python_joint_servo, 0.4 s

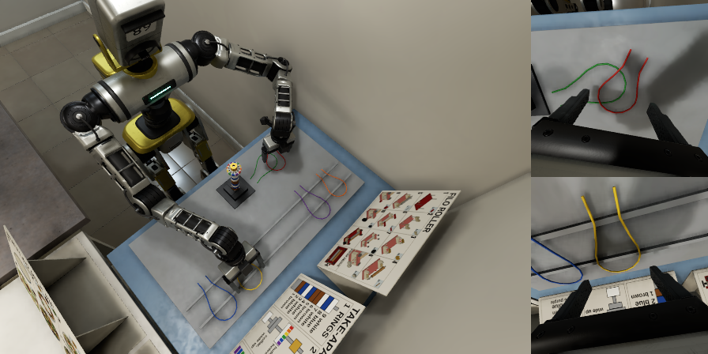R joints 54 3 -21 58 11 -80 17, 675 -163 69, 50 -1 -87, 2 100 0, 98. L joints 55 50 -57 108 70 -101 32, 422 236 63, 0 0 -100, 30 95 0, 97. Torso joints 460. Base. Camera 734 -232 984, -26 35 -90, 72 69 6
right.servo_j([0.948, 0.060, -0.364, 1.008, 0.191, -1.399, 0.294])
right.gripper.move(0.098)
left.servo_j([0.957, 0.873, -0.995, 1.880, 1.230, -1.757, 0.561])
left.gripper.move(0.097)
torso.move(0.460)
base.move(0.000, 0.000, 0.000)

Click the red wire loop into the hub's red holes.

left.servo_j([0.966, 0.884, -1.007, 1.881, 1.238, -1.746, 0.362])
